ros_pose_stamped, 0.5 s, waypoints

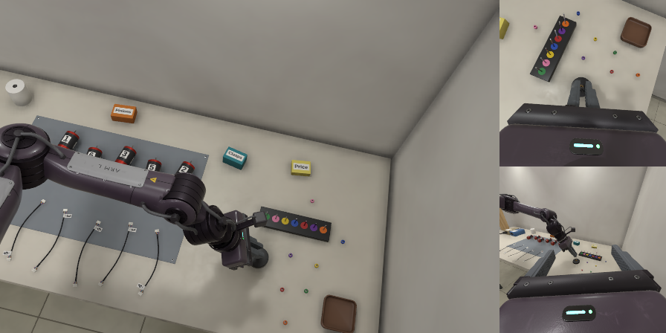R 484 -158 294, 39 92 -7, 92 -38 12, 110. L 577 168 65, 50 -26 -83, -45 -89 0, 9. Camera 324 -57 1033, 32 37 -87, 84 -54 8
right_pose: {position: {x: 0.4843, y: -0.1576, z: 0.2942}, orientation: {x: -0.585, y: -0.439, z: -0.591, w: 0.339}}
right_gripper: {position: 0.1100}
left_pose: {position: {x: 0.5768, y: 0.1681, z: 0.0646}, orientation: {x: 0.929, y: -0.222, z: 0.286, w: 0.069}}
left_gripper: {position: 0.0092}

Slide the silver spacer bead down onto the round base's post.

right_pose: {position: {x: 0.4842, y: -0.1578, z: 0.2942}, orientation: {x: -0.585, y: -0.440, z: -0.592, w: 0.339}}
left_pose: {position: {x: 0.5782, y: 0.1692, z: 0.0634}, orientation: {x: 0.930, y: -0.220, z: 0.288, w: 0.069}}
left_gripper: {position: 0.0077}
